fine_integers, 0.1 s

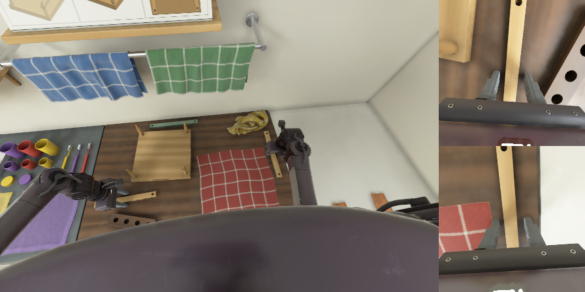R 479 -321 797, 21 0 -98, -2 -100 0, 42. L 351 361 797, 1 -21 -98, -100 -6 0, 42. Base. Head -8 60. Camera 120 -8 1557, 49 -7 -87, -14 -99 0
47866,-32120,79737,31226,-293,3258,4162,35076,36108,79662,21701,-20513,2281,4170,0,0,0,-1384,10488

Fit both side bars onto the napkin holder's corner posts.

47840,-32130,79688,31227,-295,3255,162,35072,36199,79665,21701,-20515,2278,170,6,2,-3,-1384,10486
